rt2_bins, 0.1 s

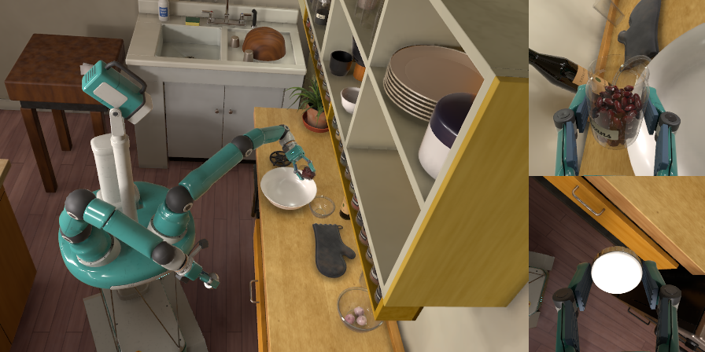R 456 164 186, 15 61 -78, 91 23 35, 54. L 85 777 149, 95 7 -30, -18 -66 -73, 53. Camera 1314 -213 1585, -61 39 -69, 45 89 10

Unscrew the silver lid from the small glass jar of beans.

0 128 128 128 128 128 128 135 127 128 128 128 128 129 138
